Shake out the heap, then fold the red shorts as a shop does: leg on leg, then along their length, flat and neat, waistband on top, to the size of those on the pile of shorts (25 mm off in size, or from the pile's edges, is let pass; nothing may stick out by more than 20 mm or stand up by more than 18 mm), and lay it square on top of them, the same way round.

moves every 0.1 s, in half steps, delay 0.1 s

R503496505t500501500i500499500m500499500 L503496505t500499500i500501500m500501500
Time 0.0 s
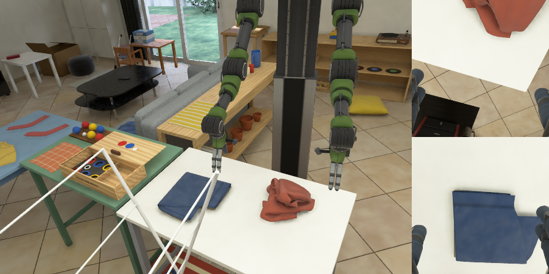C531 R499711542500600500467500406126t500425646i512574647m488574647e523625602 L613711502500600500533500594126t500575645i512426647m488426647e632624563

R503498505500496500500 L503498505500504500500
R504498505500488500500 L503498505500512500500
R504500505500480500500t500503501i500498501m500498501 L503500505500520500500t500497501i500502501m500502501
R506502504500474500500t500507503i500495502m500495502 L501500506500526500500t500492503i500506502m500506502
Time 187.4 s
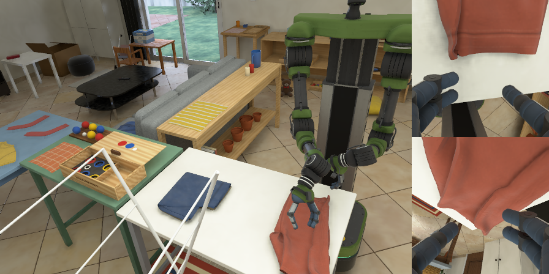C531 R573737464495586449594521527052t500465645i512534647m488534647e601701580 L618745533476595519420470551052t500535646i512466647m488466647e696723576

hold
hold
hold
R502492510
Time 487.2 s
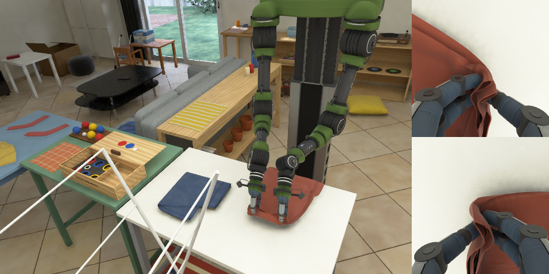C531 R530752502491597476533525591000t500495645i512510648m488511648e558688615 L557753488490595470470468410000t500507645i512492647m488493648e633692577

R473448466483504506500 L471446461483506506500
R475450470484504508500 L471448461483508506500
R475452470484502508500 L471450463485508505500
R478456473486502507500 L476456467485506505500
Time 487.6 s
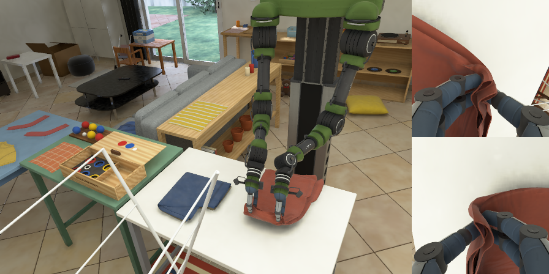C531 R526745496488594468533534588000t500495645i512510648m488511648e557687613 L553745482485591462468459415000t500507645i512492647m488493648e631691575

R480462476486502504500 L480460472487504506500
R486472484 L486472480491504504500
hold
hold
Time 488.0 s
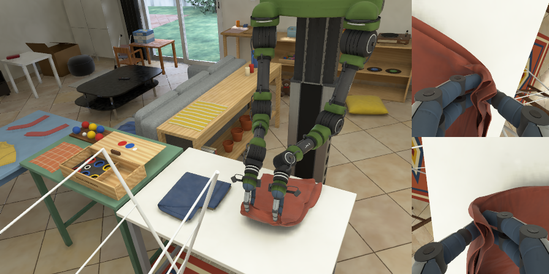C531 R523739492485591462533540585000t500495645i512510648m488511648e556686612 L549740477482588457467453418000t500507645i512492647m488493648e630690573

L500496500
hold
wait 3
R501506502e498504496 L501504502e496506497
R501520502e498520496 L501520502e496520497
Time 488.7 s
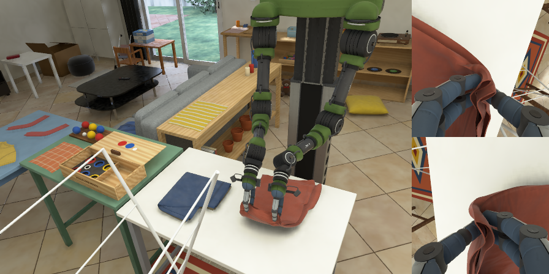C531 R522739492485591462533541585000t500495645i512510648m488511648e556686612 L549739477482588457466453418000t500507645i512492647m488493648e629690573

R501540502e500536496 L501540502e496538497
R501556502e500548496 L501558502e496548495
R501566502e499552494 L501566502e496554495
R501562502e498554496 L501562502e496554497
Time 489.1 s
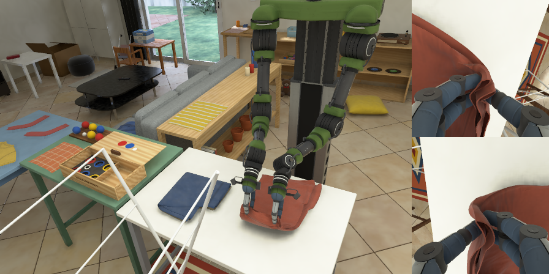C531 R522744492485591462533541585000t500495645i512510648m488511648e556691612 L549744477482588457466453418000t500507645i512492647m488493648e629694573

R501558502e498554496 L503558501e496554497
R502548504e498554496 L501548502e496554497
R502536504e499550498 L504536503e499550498
Re499534498 Le497534499
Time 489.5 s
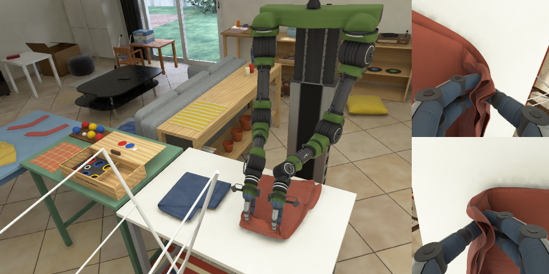C531 R522754492485591462533541585000t500495645i512510648m488511648e556699612 L549754477482588457466453418000t500507645i512492647m488493648e629703573

hold
L501500502
hold
hold
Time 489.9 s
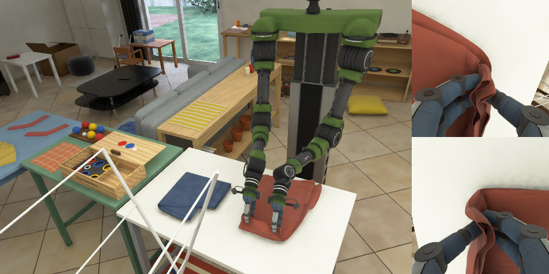C531 R523756492485591462533541585000t500495645i512510648m488511648e556704612 L549757477482588457466453419000t500507645i512492647m488493648e630707573

R495498494 L494496492
R489494485498500501500 L488494484498500501500
R480490476 L480492472
R475490470496502502500 L475490465496502502500
